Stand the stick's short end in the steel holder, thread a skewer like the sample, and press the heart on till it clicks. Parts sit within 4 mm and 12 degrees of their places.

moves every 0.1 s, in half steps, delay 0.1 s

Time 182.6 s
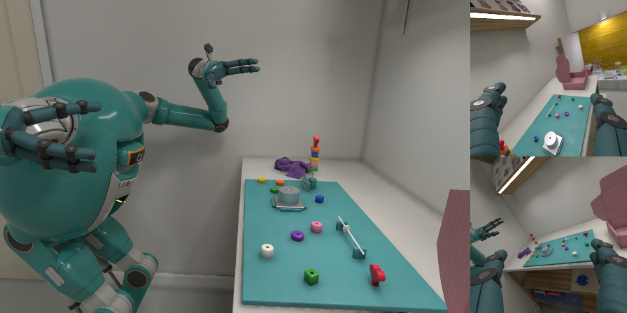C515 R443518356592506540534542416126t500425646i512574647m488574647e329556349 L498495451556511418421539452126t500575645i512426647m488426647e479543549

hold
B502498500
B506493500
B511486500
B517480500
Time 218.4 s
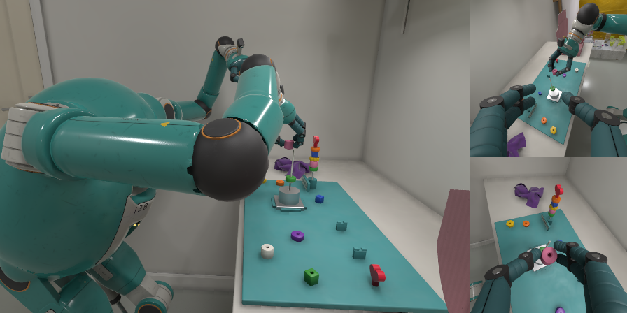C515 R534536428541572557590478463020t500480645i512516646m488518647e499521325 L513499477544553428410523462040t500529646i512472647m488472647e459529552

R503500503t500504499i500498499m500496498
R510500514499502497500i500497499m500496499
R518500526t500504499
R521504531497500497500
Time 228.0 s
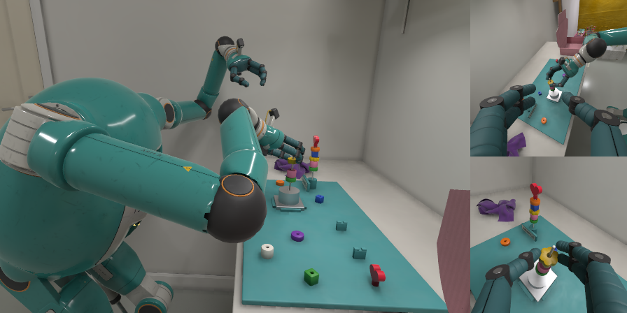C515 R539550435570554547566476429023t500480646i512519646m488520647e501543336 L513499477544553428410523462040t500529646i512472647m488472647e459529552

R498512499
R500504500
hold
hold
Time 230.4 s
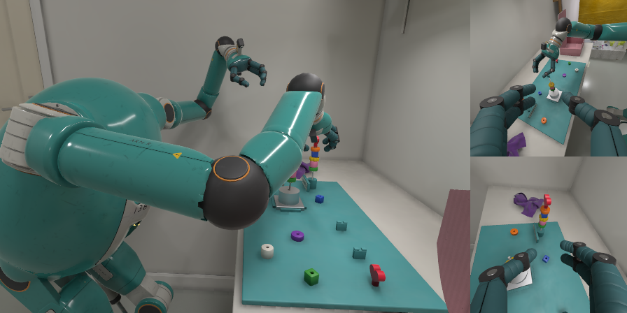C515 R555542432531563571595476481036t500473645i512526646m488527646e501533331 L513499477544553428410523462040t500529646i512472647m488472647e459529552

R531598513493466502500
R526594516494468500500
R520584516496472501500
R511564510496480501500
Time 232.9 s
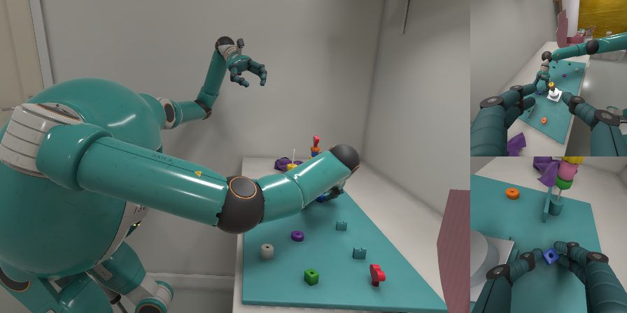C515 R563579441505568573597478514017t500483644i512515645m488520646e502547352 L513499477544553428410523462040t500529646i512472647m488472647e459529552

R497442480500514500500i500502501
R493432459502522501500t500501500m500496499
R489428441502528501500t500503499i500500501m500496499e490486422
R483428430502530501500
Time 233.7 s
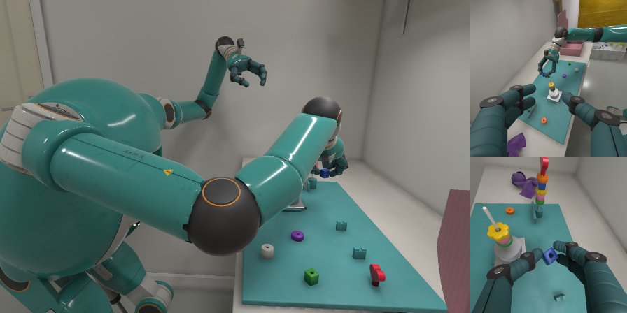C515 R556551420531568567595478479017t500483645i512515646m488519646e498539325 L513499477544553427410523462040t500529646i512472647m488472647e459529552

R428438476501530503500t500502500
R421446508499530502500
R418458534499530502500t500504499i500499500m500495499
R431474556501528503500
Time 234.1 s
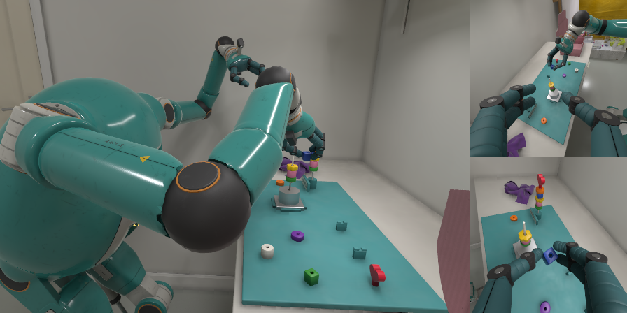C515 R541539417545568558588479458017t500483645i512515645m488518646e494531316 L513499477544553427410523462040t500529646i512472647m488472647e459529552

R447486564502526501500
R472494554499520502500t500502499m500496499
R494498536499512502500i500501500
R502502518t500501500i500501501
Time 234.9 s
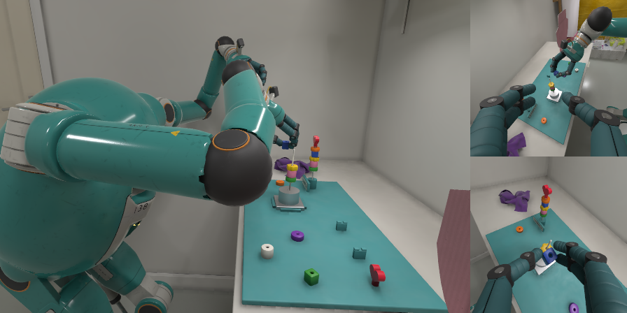C515 R532536429554568550579480443017t500482646i512515646m488518647e501525330 L513499477544553428410523462040t500529646i512472647m488472647e459529552

R527500525493500495500i500501500m500498500
R530502530493500495500t500501500
R527504525495500496500t500502500
R518504515497500497500t500503499i500499500m500496499
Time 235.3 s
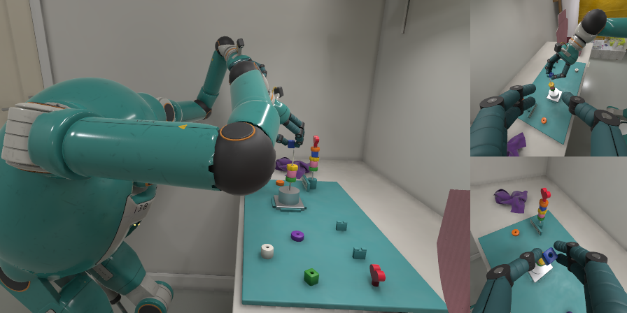C515 R537537434555569547579475443018t500482646i512516646m488518647e503523335 L513499478544553428410523462040t500529646i512472647m488472647e459529552

R508506507
R504510501m500497499
R502516501t500501500
R500532500
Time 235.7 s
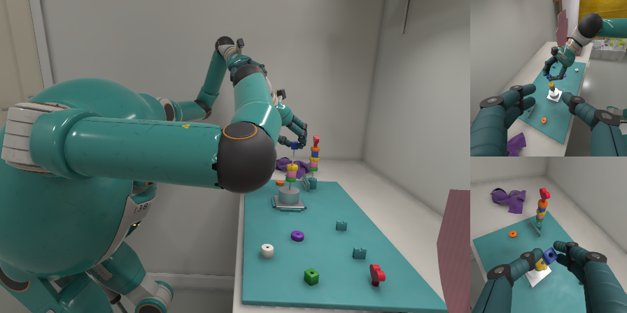C515 R539538436556569546578474444017t500483645i512515646m488519647e503524338 L513499477544553428410523462040t500529646i512472647m488472647e459529552

R497548501i500501500
R498550499m500498499
R496544499
R498526499
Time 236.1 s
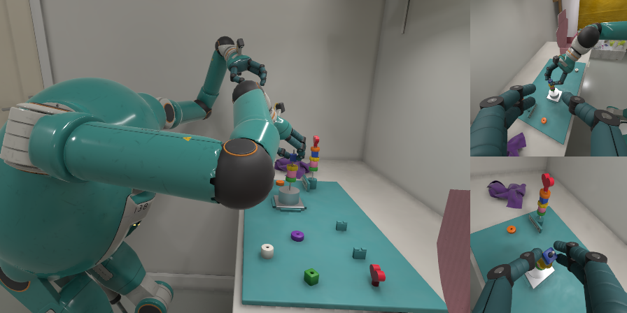C515 R539548436556569546578474444018t500482646i512516646m488518647e503529337 L513499477544553428410523462040t500529646i512472647m488472647e459529552

hold
hold
Rt500501500m500498500
R500498500m500499500
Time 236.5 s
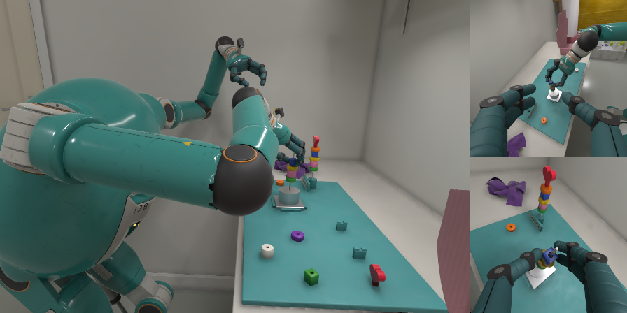C515 R539550436556568546578474444018t500482646i512516646m488519647e502531336 L513499477544553428410523462040t500529646i512472647m488472647e459529552

Rt500499500i500501500m500501500
R500496500t500498500i500502500m500502500
R493492495t500496500i500504500m500504500
R485484488t500495500i500505500m500504500
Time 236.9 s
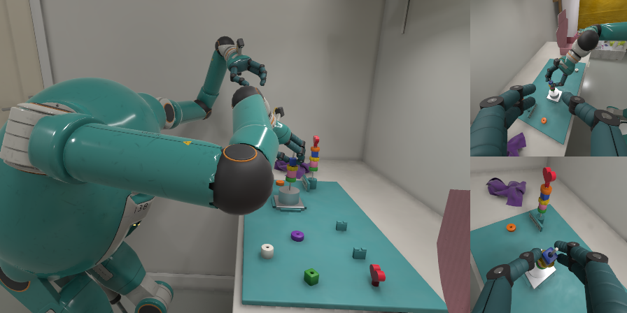C515 R539549436556569546578474444021t500480646i512517646m488520647e503531336 L513499477544553428410523462040t500529646i512472647m488472647e459529552

R472468477t500489499i500511500m500509499
R463454474t500497499i500504500m500501499
R465444492503496499500t500495500i500506500m500504500
R472444518507492498500t500498500
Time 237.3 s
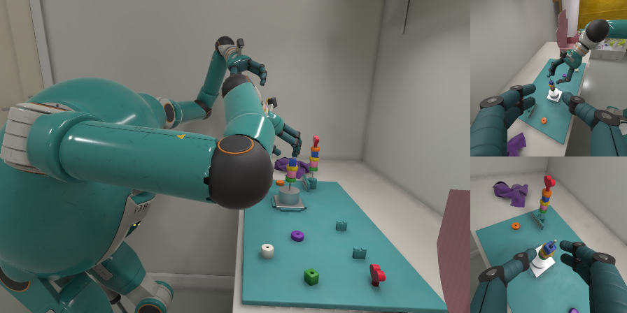C515 R532542431556568547578474444035t500473645i512525646m488526646e502527333 L513499477544553428410523462040t500529646i512472647m488472647e459529552

R489470555507490498500
R502502584507490498500
R507532592508490496500
R510552584510488497500
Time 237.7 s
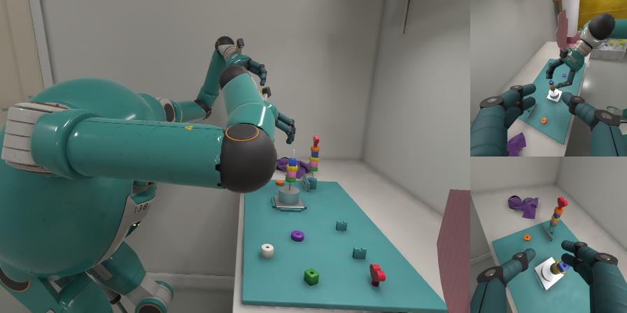C515 R530537444554565554582475448040t500471645i512528646m488528647e504525340 L513499477544553428410523462040t500529646i512472647m488472647e459529552

R511564576510488497500
R511572570508488494500
R511580564508488494500
R512584555510490497500
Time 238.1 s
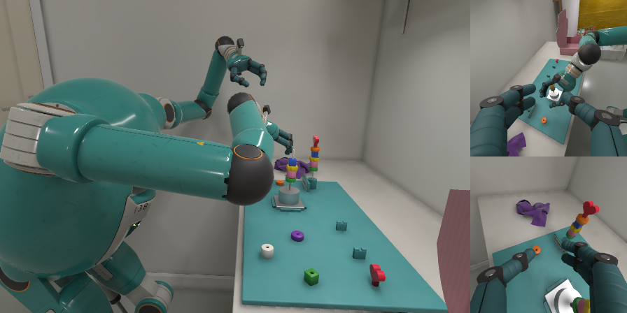C515 R532551461550560563586476454040t500471645i512528646m488528647e505534351 L513499477544553428410523462040t500529646i512472647m488472647e459529552

R513582547510490497500
R512576538508490496500
R508556524505492498500
R506536513
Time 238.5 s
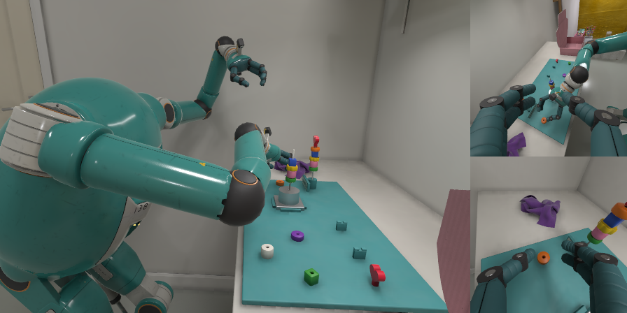C515 R535567471546555569588477459040t500471645i512528646m488528647e502546356 L513499477544553428410523462040t500529646i512472647m488472647e459529552

R502518505503498499500
hold
hold
hold
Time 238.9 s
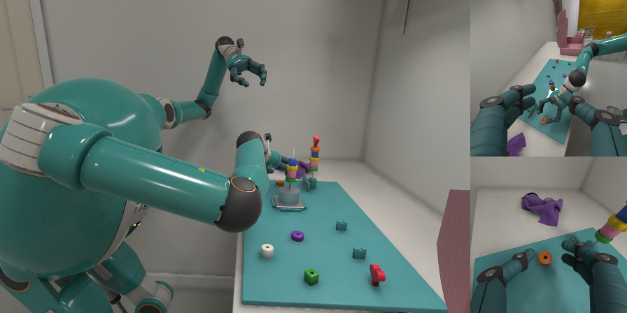C515 R536570472546554571589477460040t500471645i512528646m488528647e501550356 L513499477544553428410523462040t500529646i512472647m488472647e459529552

R501508503
R504520508
R504532512
R506538513m500499500
R507534511t500504499i500498499m500497499
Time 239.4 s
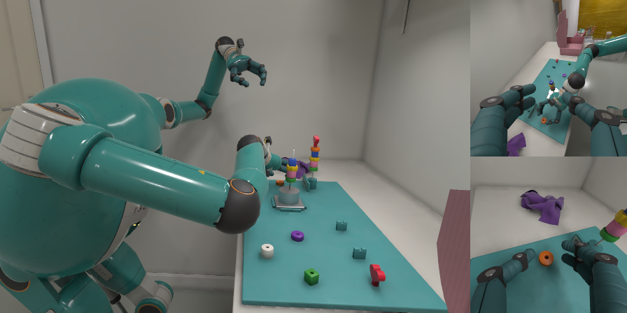C515 R536574473546554571589477460040t500471645i512528646m488528647e500552358 L513499477544553428410523462040t500529646i512472647m488472647e459529552

R506528508t500503500i500497500m500496500
R502518505t500504500i500496500m500495500
Rt500504501
Rt500504500i500496500m500495500
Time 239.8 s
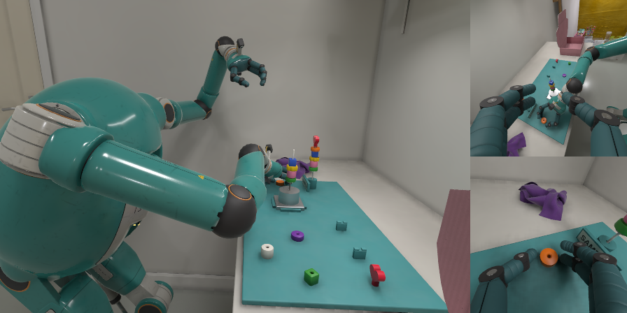C515 R537580475546554571589477460034t500474645i512525646m488524647e499555360 L513499477544553428410523462040t500529646i512472647m488472647e459529552

Rt500505500i500496500
Ri500496500
Ri500499500
R500498500t500505498i500498499m500496498
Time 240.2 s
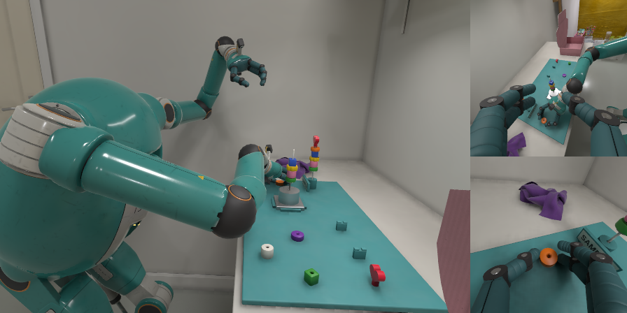C515 R537580475546554571589477460025t500478645i512521646m488521647e499555360 L513499477544553428410523462040t500529646i512472647m488472647e459529552

R500486500t500508497i500496499m500493498
R501470498
R498450493500506500500t500507498i500496499m500492498
R497432486500512500500
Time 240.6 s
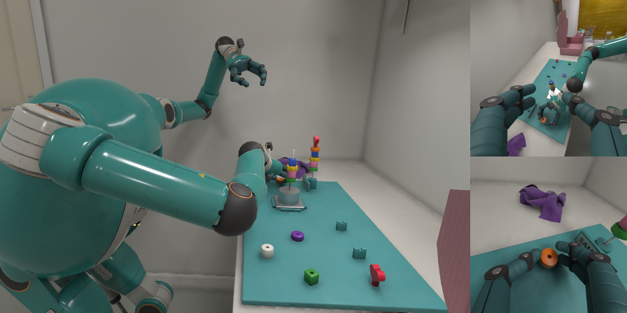C515 R537577475546554571589477460021t500481644i512518645m488520646e500553360 L513499477544553428410523462040t500529646i512472647m488472647e459529552

R491414471500516500500m500491498
R486408455500520500500t500504499m500492498
R483410445500522500500i500500501m500494498
R482412436500522500500t500503500i500501501m500495499
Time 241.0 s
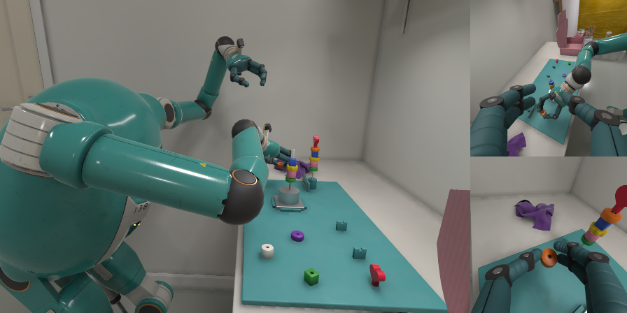C515 R535560469554554565584477450018t500482644i512516645m488519646e502546357 L513499477544553427410523462040t500529646i512472647m488472647e459529552

R479420427500520500500t500502500i500502501m500496499
R478426420500520500500t500501500m500497500
R478438413499522502500i500503501
R480448408497522501500t500500499m500498500
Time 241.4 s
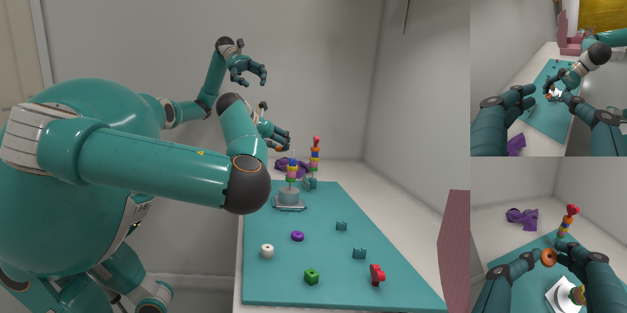C515 R531543453563553557575477438019t500481645i512517646m488519647e504538350 L513499477544553427410523462040t500529646i512472647m488472647e459529552

R487468406498520499500
R494486411500518500500t500500499i500502500
R506502443500514500500t500500501
R517508476500510500500t500502500i500500499e495510490
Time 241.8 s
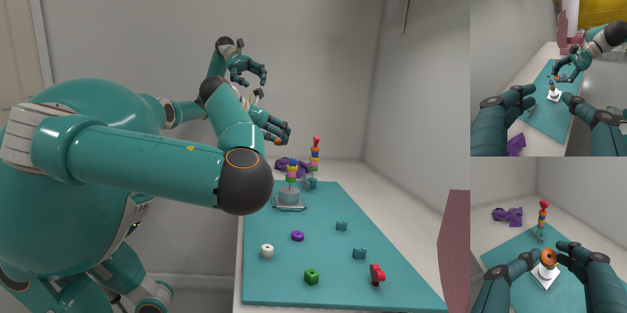C515 R528535433571553547565477428022t500480645i512519646m488519647e503533338 L513499477544553427410523462040t500529646i512472647m488472647e459529552

R514508497t500504499i500498499m500496498
R506504500m500497499
Rt500503499i500499500
Rm500497499
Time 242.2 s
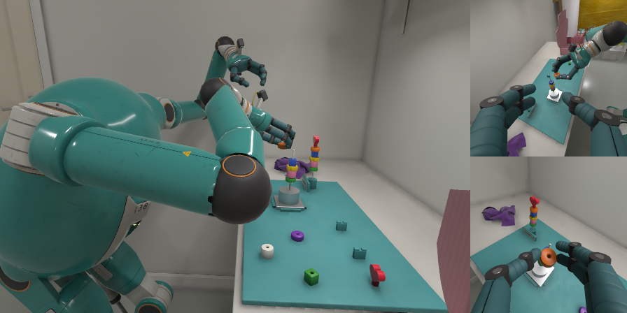C515 R531537430573553544562477425021t500480645i512519646m488519646e502535337 L513499478544553428410523462040t500529646i512472647m488472647e459529552

R504500501498500499500
R516500510493500495500
R528500516490500492500
R534502518491500490500
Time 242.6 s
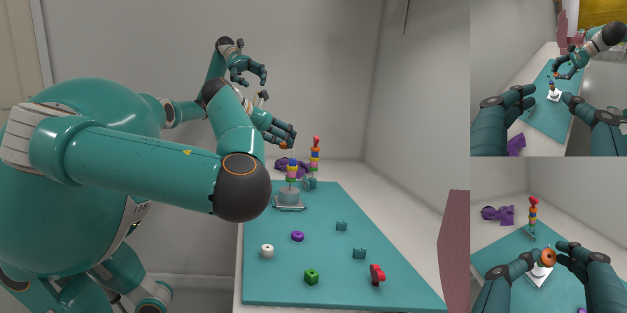C515 R532537431573553542561475425021t500480645i512518646m488519646e502534338 L513499477544553428410523462040t500529646i512472647m488472647e459529552

R530504517492500493500
R519506511495500496500
R511506506
R504510501
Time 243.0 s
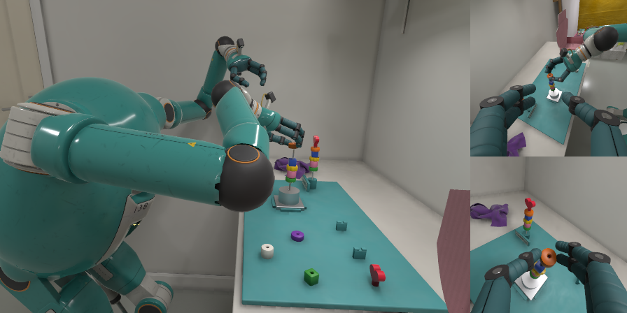C515 R538537434576552539560467427021t500480645i512518646m488519646e503532341 L513499477544553428410523462040t500529646i512472647m488472647e459529552

R500514500
R500520500
R500528500
R499528502
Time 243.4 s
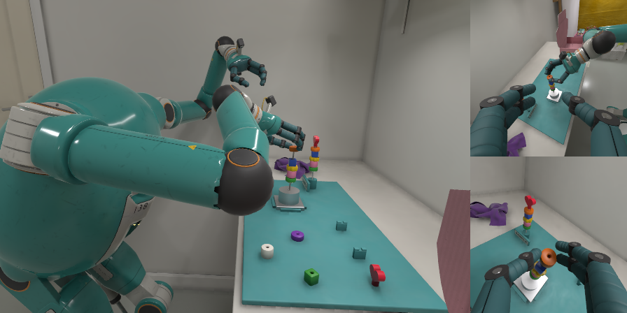C515 R539540435576552539560467427021t500480645i512518646m488519646e503534341 L513499477544553428410523462040t500529646i512472647m488472647e459529552

R497524501
hold
R500504500
hold
